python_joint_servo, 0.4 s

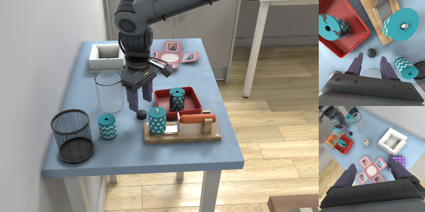R joints 29 36 -45 117 -67 -37 -98, 426 -42 238, 30 51 -80, 77 -63 -12, 94. L joints 50 43 -73 68 -67 -21 65, 490 343 58, 0 0 -100, 65 76 0, 51. Torso joints 685. Base. Camera 467 1075 612, -3 -79 -62, -100 5 -1
right.servo_j([0.502, 0.620, -0.777, 2.042, -1.172, -0.643, -1.714])
right.gripper.move(0.094)
left.servo_j([0.865, 0.744, -1.274, 1.179, -1.168, -0.372, 1.141])
left.gripper.move(0.051)
torso.move(0.685)
base.move(0.000, 0.000, 0.000)

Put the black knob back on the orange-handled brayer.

left.servo_j([0.854, 0.731, -1.282, 1.147, -1.139, -0.369, 1.111])
